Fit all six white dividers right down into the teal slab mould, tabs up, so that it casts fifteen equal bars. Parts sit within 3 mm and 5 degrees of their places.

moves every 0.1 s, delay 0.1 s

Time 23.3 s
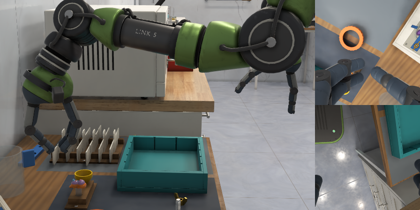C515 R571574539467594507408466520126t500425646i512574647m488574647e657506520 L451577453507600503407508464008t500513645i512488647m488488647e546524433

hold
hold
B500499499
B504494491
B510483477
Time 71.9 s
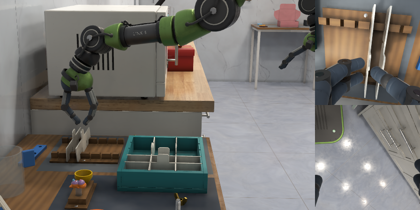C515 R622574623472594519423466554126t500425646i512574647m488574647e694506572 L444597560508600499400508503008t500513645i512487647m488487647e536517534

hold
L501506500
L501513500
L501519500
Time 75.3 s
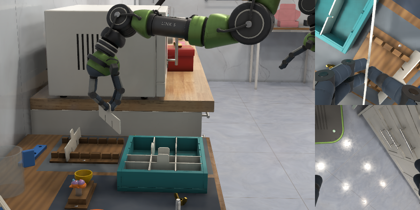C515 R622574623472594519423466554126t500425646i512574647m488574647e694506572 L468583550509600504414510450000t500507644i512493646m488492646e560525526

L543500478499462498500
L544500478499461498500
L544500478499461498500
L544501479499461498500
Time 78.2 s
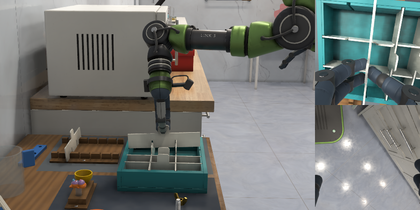C515 R622574623472594519423466554126t500425646i512574647m488574647e694506572 L502594533507599508496508400000t500507644i512493646m488492646e581527519

L499505500500500501500
L499504500
L500505500500500502500
L501506500500500503500
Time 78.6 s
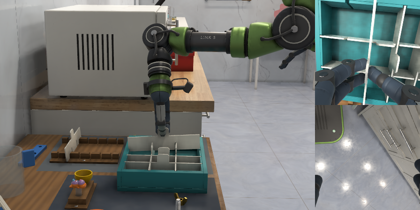C515 R622574623472594519423466554126t500425646i512574647m488574647e694506572 L502596533506599508496508400000t500507644i512493646m488492646e581527519

L502507500
L501507500500500503500
L501507500
L501508500500500502500
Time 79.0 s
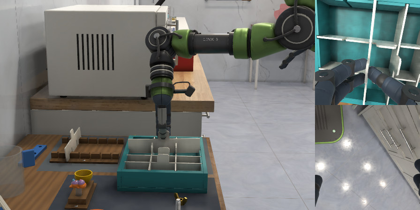C515 R622574623472594519423466554126t500425646i512574647m488574647e694506572 L503598533503600508496508400000t500507644i512493646m488492646e582526519

L501508500
L501508500500500501500
L501508500
L501508500
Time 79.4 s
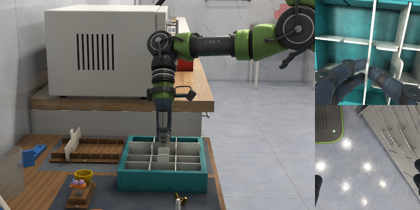C515 R622574623472594519423466554126t500425646i512574647m488574647e694506572 L503600533502600508496508400000t500507644i512493646m488492646e583526519

L500508499500500501500
L500507499
L500507499
L500507500
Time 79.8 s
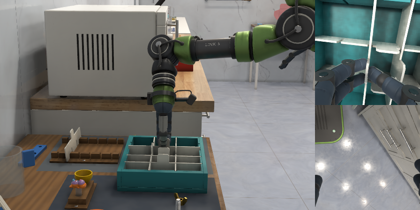C515 R622574623472594519423466554126t500425646i512574647m488574647e694506572 L503603532501600508496508400000t500507644i512493646m488492646e583526519

L500507500
L500506500
L500504500
L500500500
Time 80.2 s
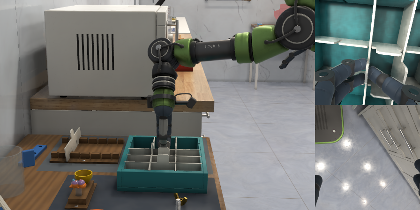C515 R622574623472594519423466554126t500425646i512574647m488574647e694506572 L503605532501600508496508400000t500507644i512493646m488492646e582526519

hold
hold
L500500500
hold
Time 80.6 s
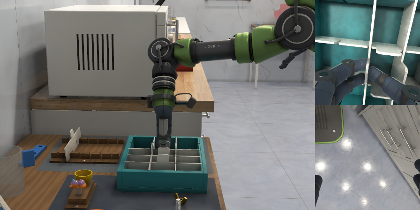C515 R622574623472594519423466554126t500425646i512574647m488574647e694506572 L503605532501600508496508400000t500507644i512493646m488492646e582526519

hold
L500499500t500486493i500515493m500514494
Lt500494498i500506498m500506498
L500497500t500501500i500499500m500499500
L500495500t500502500i500498500m500498500
L500486500t500503500i500497500m500497500
L497478501500502500500t500502499
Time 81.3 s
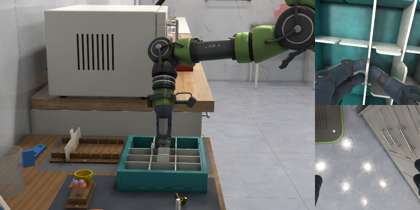C515 R622574623472594519423466554126t500425646i512574647m488574647e694506572 L503604533501600508496508400001t500509645i512491647m488491646e582526519

L486470506500509500500
L472468512500518500500t500502500i500499500
L460472518500527500500t500502501i500499500m500499500
L454479520500532500500t500502501i500499500
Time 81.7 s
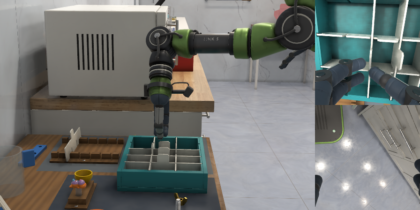C515 R622574623472594519423466554126t500425646i512574647m488574647e694506572 L498595535502600508485508401005t500511644i512489647m488489646e579527520

L452487521500535500500i500499500m500499500
L451492521500536500500
L451495521500536500500
L451497521500536501500t500501500
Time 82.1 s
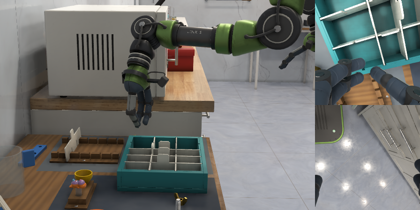C515 R622574623472594519423466554126t500425646i512574647m488574647e694506572 L483591541505600507449508414007t500513645i512488647m488488646e568526524

L451498521500536501500
L451499521500536501500
L450499521500536501500
L450500522501536501500
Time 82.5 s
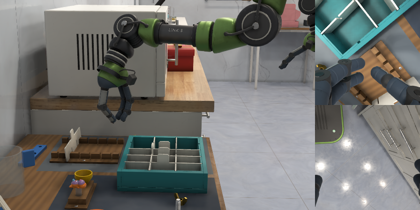C515 R622574623472594519423466554126t500425646i512574647m488574647e694506572 L467590548507600504420508441008t500514645i512488647m488488646e556524528

L451501522501536501500
L451503522501536501500
L451505521501534501500
L452509520501531501500
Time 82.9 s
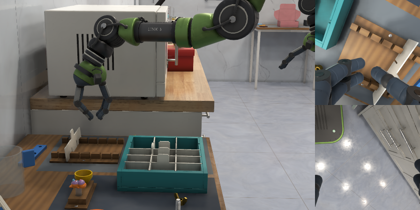C515 R622574623472594519423466554126t500425646i512574647m488574647e694506572 L451591555509600501403509477008t500514645i512488647m488488646e542520532

L461513516500523501500
L473516511500514501500
L487512506500507501500
hold
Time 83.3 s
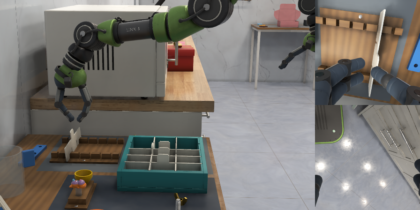C515 R622574623472594519423466554126t500425646i512574647m488574647e694506572 L438596560509600499400509502009t500514645i512488647m488488646e530513536

L500501501
hold
hold
hold
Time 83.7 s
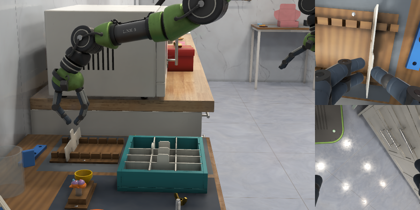C515 R622574623472594519423466554126t500425646i512574647m488574647e694506572 L437597561508600499400508503009t500514645i512488647m488488646e529513536

L499506500
L498512500
L497518500
L498520500501500500500
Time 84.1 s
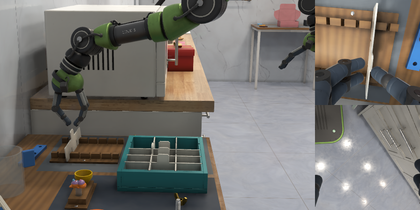C515 R622574623472594519423466554126t500425646i512574647m488574647e694506572 L437598561508600499400508503009t500514645i512488647m488488646e528512536

L499518500
L500514500
L500508500
hold
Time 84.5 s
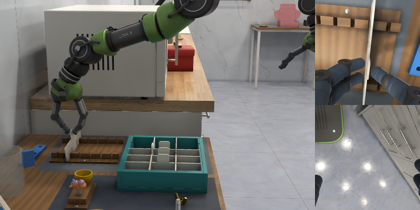C515 R622574623472594519423466554126t500425646i512574647m488574647e694506572 L436605561508600500400508503009t500514645i512488647m488488646e523509537

hold
hold
hold
Lt500496500i500505500m500505500
hold
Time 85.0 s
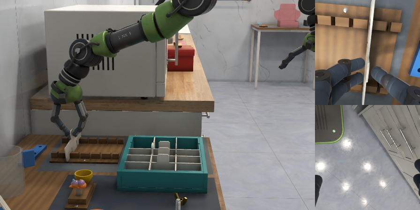C515 R622574623472594519423466554126t500425646i512574647m488574647e694506572 L436606561508600500400508503008t500514645i512488647m488488646e522509537

Lt500496500i500505500m500505500
Lt500496500i500505500m500505500
L501494500t500498501i500501500m500500499
L501485500t500494497i500506497m500506497
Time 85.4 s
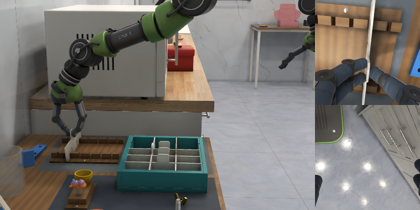C515 R622574623472594519423466554126t500425646i512574647m488574647e694506572 L436606561508600500400508503000t500510646i512492648m488492647e522509537

L503470499t500486492i500512494m500512494
L507453498t500480488i500517491m500516492
L520447495500495500500t500482490
L537451491500487499500m500516493
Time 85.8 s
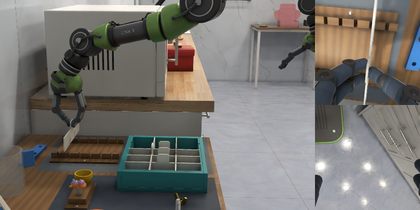C515 R622574623472594519423466554126t500425646i512574647m488574647e694506572 L437594560508600500400508502000t500507644i512493646m488493646e531514535

L551465488499477499500
L556477486499469498500
L555487486499464498500
L552492487499462498500
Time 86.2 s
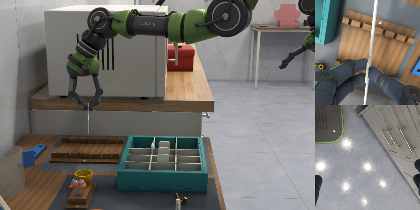C515 R622574623472594519423466554126t500425646i512574647m488574647e694506572 L451585557508600502403509479000t500507644i512493646m488493646e543520532

L551496487499461498500
L551498487499460498500
L551500487499460498500
L552500487499461498500
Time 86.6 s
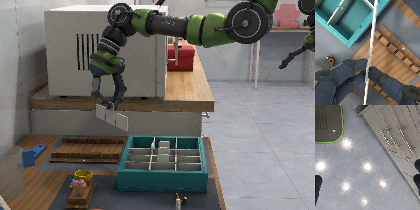C515 R622574623472594519423466554126t500425646i512574647m488574647e694506572 L468583553509599505420510441000t500507644i512493646m488493646e556524529

L552501487499461498500
L552502487499461498500
L551504486499461498500
L550506487499462497500
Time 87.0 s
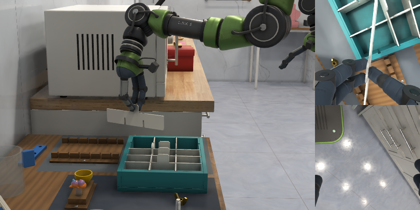C515 R622574623472594519423466554126t500425646i512574647m488574647e694506572 L486584549507599509458511410000t500507644i512493646m488493646e568526524

L548510488500465497500
L545514489500470498500
L535518491499478499500
L523519494499487499500
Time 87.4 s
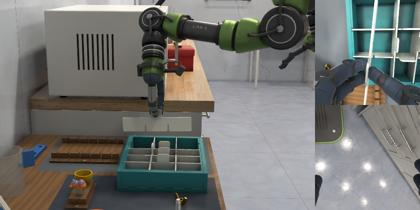C515 R622574623472594519423466554126t500425646i512574647m488574647e694506572 L499587546506599511489511401000t500507644i512493646m488493646e575527521

L511516497
hold
hold
hold
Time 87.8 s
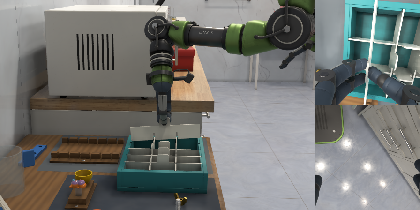C515 R622574623472594519423466554126t500425646i512574647m488574647e694506572 L503592545506599510497511401000t500507644i512493646m488493646e578527520

L500500500
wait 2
L501502499501500501500
L501505499502500502500
L501507499
L500507499
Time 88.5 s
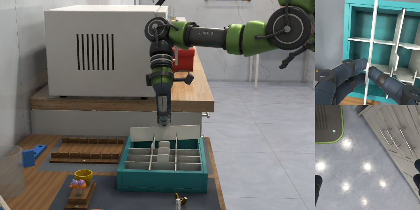C515 R622574623472594519423466554126t500425646i512574647m488574647e694506572 L503593545505599511497511401000t500507644i512493646m488493646e579527519

L499506500
L499505500
L499504500500500501500
L500505500500500502500
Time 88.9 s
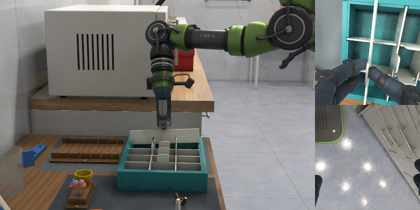C515 R622574623472594519423466554126t500425646i512574647m488574647e694506572 L503595545504599512497512401000t500507644i512493646m488493646e579527519

L501506500
L502506500500500503500
L502507500
L502507499500500503500
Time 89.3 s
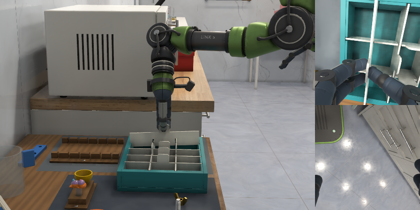C515 R622574623472594519423466554126t500425646i512574647m488574647e694506572 L503597545502599512496512401000t500507644i512493646m488493646e580527519

L502507499
L502507499
L502507500500500501500m500516492
L501507500
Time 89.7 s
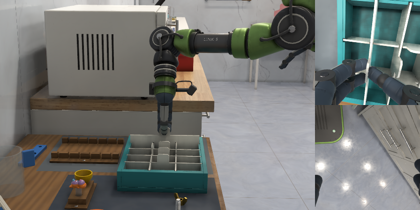C515 R622574623472594519423466554126t500425646i512574647m488574647e694506572 L504599544500599512496512401000t500507644i512493646m488493646e581526518

L501508500
L500508500
L500508500
L500507500
